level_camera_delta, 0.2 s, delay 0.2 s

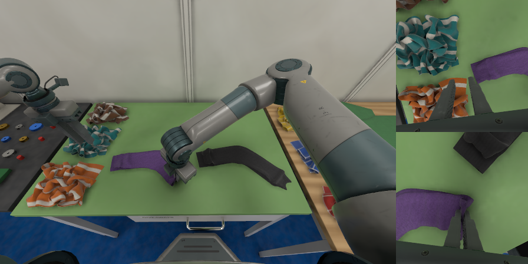R -79 557 257, -11 99 11, 69 15 -71, 6. L -428 436 347, 8 100 0, 100 -8 0, 30. Base. Head 0 48. Camera 1373, 0 75 67, 100 0 0

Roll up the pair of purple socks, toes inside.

R497490503489499490494 L500500500 B500500500
